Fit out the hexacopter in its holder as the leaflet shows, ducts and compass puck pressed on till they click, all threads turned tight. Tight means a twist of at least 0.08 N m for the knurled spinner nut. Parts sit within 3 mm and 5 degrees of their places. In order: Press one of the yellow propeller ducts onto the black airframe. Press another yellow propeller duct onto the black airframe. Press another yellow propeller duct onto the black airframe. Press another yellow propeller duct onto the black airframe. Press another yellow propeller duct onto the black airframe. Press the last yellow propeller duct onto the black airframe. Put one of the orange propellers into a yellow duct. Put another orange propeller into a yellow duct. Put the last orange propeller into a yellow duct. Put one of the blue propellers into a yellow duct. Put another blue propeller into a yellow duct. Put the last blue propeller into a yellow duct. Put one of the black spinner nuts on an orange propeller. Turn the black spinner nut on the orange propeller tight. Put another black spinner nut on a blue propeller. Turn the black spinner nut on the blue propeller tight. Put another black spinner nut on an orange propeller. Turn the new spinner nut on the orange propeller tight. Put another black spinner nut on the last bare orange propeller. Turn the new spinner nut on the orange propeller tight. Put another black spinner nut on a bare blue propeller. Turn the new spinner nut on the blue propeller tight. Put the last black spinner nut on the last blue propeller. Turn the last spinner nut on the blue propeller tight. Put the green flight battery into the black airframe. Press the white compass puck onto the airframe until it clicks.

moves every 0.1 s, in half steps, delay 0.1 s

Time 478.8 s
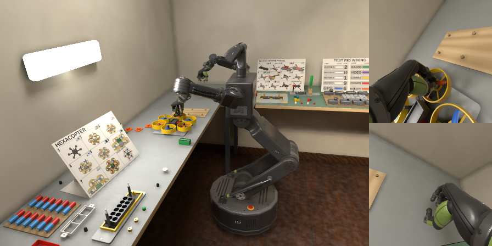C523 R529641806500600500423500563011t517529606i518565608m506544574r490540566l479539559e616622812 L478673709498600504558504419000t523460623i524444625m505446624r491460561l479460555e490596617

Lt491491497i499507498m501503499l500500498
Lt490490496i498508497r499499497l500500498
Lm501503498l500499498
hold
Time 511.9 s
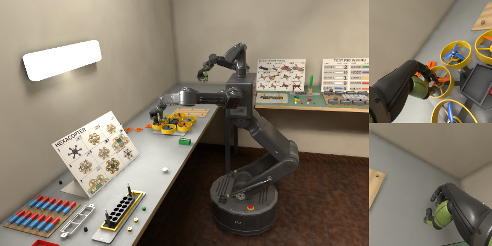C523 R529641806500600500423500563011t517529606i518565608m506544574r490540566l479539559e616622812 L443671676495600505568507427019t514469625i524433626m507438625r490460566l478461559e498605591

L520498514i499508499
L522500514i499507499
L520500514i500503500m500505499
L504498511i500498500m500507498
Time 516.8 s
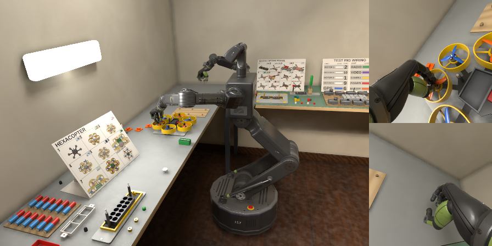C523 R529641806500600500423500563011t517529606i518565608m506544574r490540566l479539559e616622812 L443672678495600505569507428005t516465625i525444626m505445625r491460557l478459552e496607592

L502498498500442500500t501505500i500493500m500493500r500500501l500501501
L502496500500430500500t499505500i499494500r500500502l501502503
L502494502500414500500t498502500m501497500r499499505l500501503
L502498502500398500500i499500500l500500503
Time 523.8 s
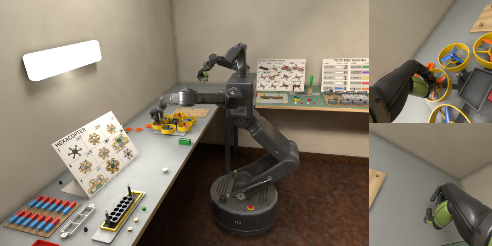C523 R529641806500600500423500563011t517529606i518565608m506544574r490540566l479539559e616622812 L443672678496600505568506427002t520463623i524443626m505449624r490458556l478459551e496606592

hold
hold
L500496498t496494498
L498496498500496500500t498497499i499504499m500501500
L499496496500490500500t500501500i500499500m500499500
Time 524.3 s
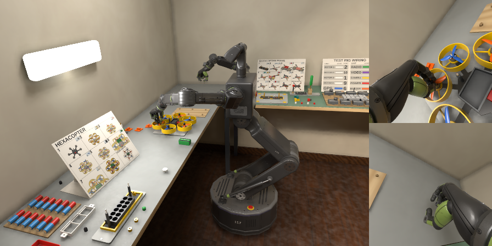C523 R529641806500600500423500563011t517529606i518565608m506544574r490540566l479539559e616622812 L443672678496600505569506428003t520463623i524442626m505449624r490457556l478458551e496606593

L501496496500470500500t500502500i500498500m500497500e497498507
L502496498500446500500t500504500i500496500m500495500
L504496501500436500500
L504496503500420500500t500501500m500498500
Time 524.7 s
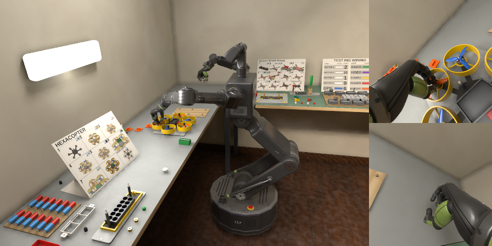C523 R529641806500600500423500563011t517529606i518565608m506544574r490540566l479539559e616622812 L443672678495600504587506450010t520466624i524439626m505445624r490457556l478458551e496605594

L504498503500402500500t498500500i500499499m500495500r500501502l500501501
L502500502500392500500t497501501m501495501r500502506l501502505
L500500502498386500500t497501500m501495501r500502504l500501504e472490617
L502502502498384500500t497501501r500503504l501502504
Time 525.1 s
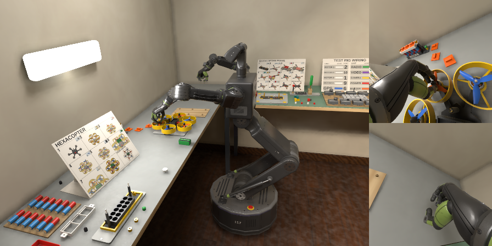C523 R529641806500600500423500563011t517529606i518565608m506544574r490540566l479539559e616622812 L443671678494600500597506522014t517468624i524437625m506439625r490459560l478460554e490603609

L502500502498384500500t498501500r500502504l501502503
L504500501498414498500l501501503
L504502499500462498500
Lr500499501
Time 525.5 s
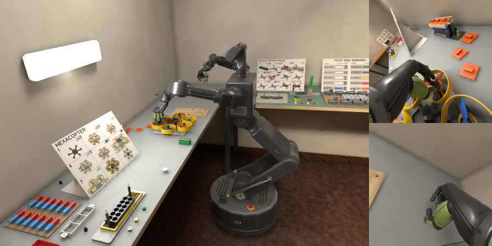C523 R529641806500600500423500563011t517529606i518565608m506544574r490540566l479539559e616622812 L443672679496600496559506581016t515468624i524437625m506438625r490461564l479462558e486605632

Lr500499501l500499501
Lr500499501
hold
hold
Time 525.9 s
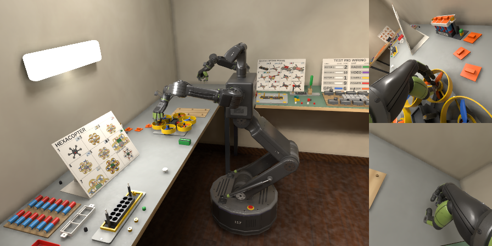C523 R529641806500600500423500563011t517529606i518565608m506544574r490540566l479539559e616622812 L443672679496600496559505581016t515469624i524437625m506438625r490460565l479461559e486605632

Li500501500m500501500r500500501l500500501
L500502498500502500500t500497500i500505500m500504500
L500504498m500504500
L500504498500504500500t500497500i499505500m500505500
L501504496498512500500t500496500i499505500m500500501
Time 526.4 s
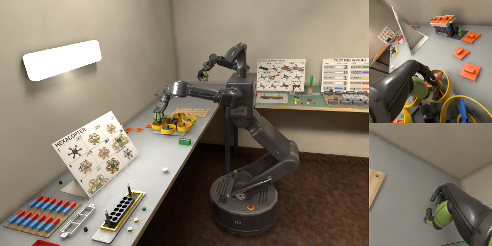C523 R529641806500600500423500563011t517529606i518565608m506544574r490540566l479539559e616622812 L443672679496600496560505580011t515467624i524441626m506441625r490460566l478461560e486605632

L499504494498548500500i500501500m500499500
L501504494500588500500t500496500m500499499
L503504493500610500500t500497499i500503499m500504498l500500499e515486397
L503504493500614500500t501492497i499506498m500507498r500500497l501500497e523494390
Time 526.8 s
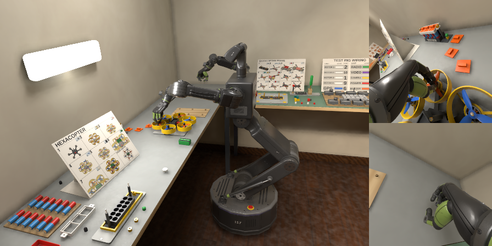C523 R529641806500600500423500563011t517529606i518565608m506544574r490540566l479539559e616622812 L443672679495600497584506554008t515465624i524443626m506440625r490460566l478461560e487603623

L501502494500614500500t501487495i498508497m500508497
L503500496500610500500m500506498r500500497l501500497
L503498494502594500500t497488496r500500497l501500498e528508428
L501498496502576500500r500500497l500500498
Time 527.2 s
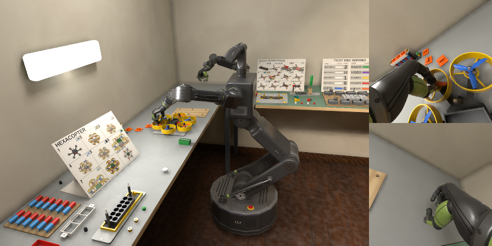C523 R529641806500600500423500563011t517529606i518565608m506544574r490540566l479539559e616622812 L443672679494600501596506474004t519463624i524445625m506444624r490460563l479461557e493604601

L503498496502566500500t495489496i498509497m500503499r500500497l500500498
L502498498502556500500
L500498498502532500500t494491497m500501500r500499497l500499498
Lt494489496l500499498
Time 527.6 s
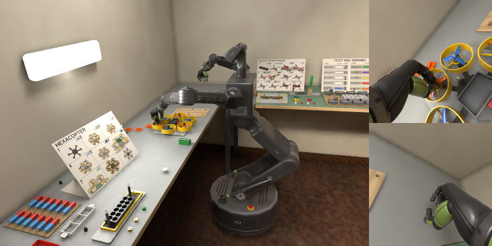C523 R529641806500600500423500563011t517529606i518565608m506544574r490540566l479539559e616622812 L443672678496600505570506429003t519463624i524443626m506446624r490460560l479461554e496606593

L500498498500502502500l500499498
Lt493489496r499499498
Ll500499499
hold
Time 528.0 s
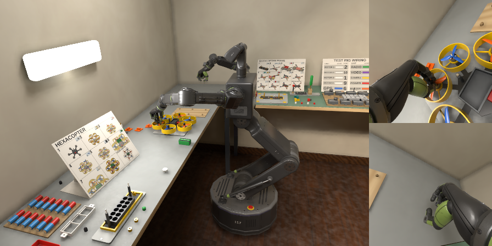C523 R529641806500600500423500563011t517529606i518565608m506544574r490540566l479539559e616622812 L443672678496600505568507427003t519463624i524443626m506447624r490459557l478459552e496606593

Lt492489496r500498499l500499499
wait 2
L499500496500486500500t494492498i499507498e501486504
L499500496500468498500t501498499i500502499r500501500
L503500496498446498500t507502500i500499500m500499500e491502515
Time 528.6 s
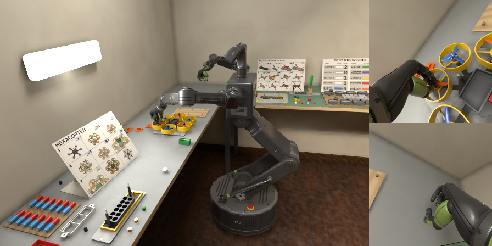C523 R529641806500600500423500563011t517529606i518565608m506544574r490540566l479539559e616622812 L442672678495600505574506433003t512463624i524442626m506447624r490457556l478458551e496604594

L502500498500430500500t506504500i499497500m500496500
L502496500502428502500t504506500i500494500m500493500r500500501l500500501
L502492500500436502500t500506500i499493499m500491500r500500503l500502504
L502492500500460500500t498503501m500494501r500501504l500501503
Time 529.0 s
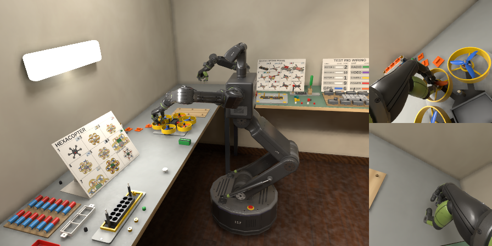C523 R529641806500600500423500563011t517529606i518565608m506544574r490540566l479539559e616622812 L443672678494600502595506471011t518467624i524439626m506442624r490458556l478458551e493604599

L502496500500484500500i500499500m500497501r500502507l500501504
Lt498500500r500500504l500500503
Lr500500503l500500503
L500494498t499502500i500499500m500498500r500500502l501500502
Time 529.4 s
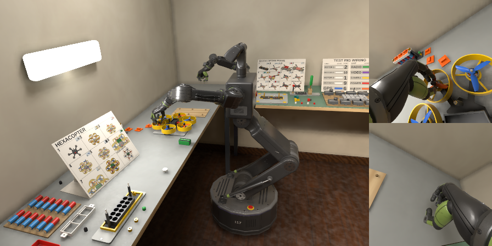C523 R529641806500600500423500563011t517529606i518565608m506544574r490540566l479539559e616622812 L443671678494600501599507489020t516470624i524435626m506436625r490459563l478460556e492603603

L500476498r500501503
L501454496500498500500l501500501
L499434486500484500500l500501501
L495428471500470500500
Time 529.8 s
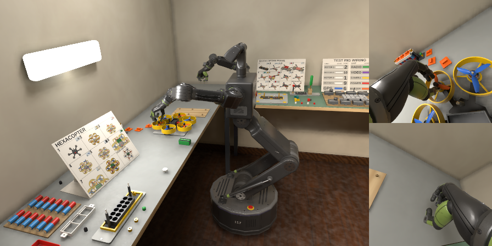C523 R529641806500600500423500563011t517529606i518565608m506544574r490540566l479539559e616622812 L443665678494600501599506491023t515472624i524434626m506434625r490460566l479460558e493599602

L488436453500464500500l500501501
L483450438500464500500
L479466427500464500500
L478482421500464500500e514492478
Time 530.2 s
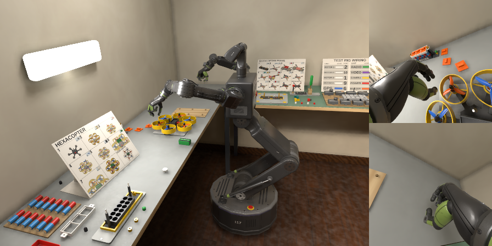C523 R529641806500600500423500563011t517529606i518565608m506544574r490540566l479539559e616622812 L440653669493600500599507514023t515472624i524434626m506434625r490460566l478461559e496596600

L477492418498464500500
L477494418498462500500
L479498419500462500500
L479500419500464500500
